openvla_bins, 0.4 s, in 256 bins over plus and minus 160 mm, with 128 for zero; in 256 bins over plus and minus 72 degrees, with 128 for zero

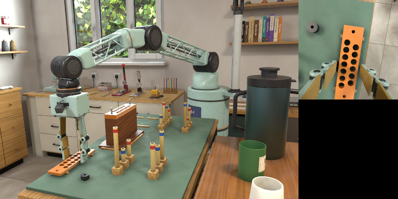R -289 213 1010, 3 98 21, -94 -5 35, 70. Base. Camera 453, -3 -98 -20

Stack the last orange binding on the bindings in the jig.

128 128 128 128 128 128 63 128 128 128
